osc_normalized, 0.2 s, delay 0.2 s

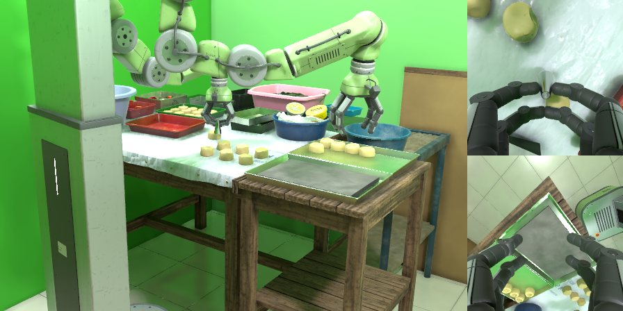R 440 -451 195, 6 12 -99, -88 47 0, 62, tips 18 -39 146, 18 39 146, -18 39 146, -18 -39 146. L 569 217 59, 0 0 -100, -58 82 0, 12, tips 18 14 131, 18 -14 131, -18 -6 131, -18 5 131. Base. Camera -756 -1250 530, 66 69 -28, 72 -69 1

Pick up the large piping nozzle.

[0.000, 0.000, 0.000, 0.000, 0.000, 0.000, 0.01, 0.000, 0.000, 0.000, 0.000, 0.000, 0.000, 0.000, 0.000, 0.000, 0.000, 0.000, 0.000, -0.017, -0.037, 0.002, 0.000, 0.000, 0.000, 1.00, 0.000, 0.000, 0.000, 0.000, 0.000, 0.000, 0.000, 0.000, 0.000, 0.000, 0.000, 0.000, 0.000, 0.000, 0.000]
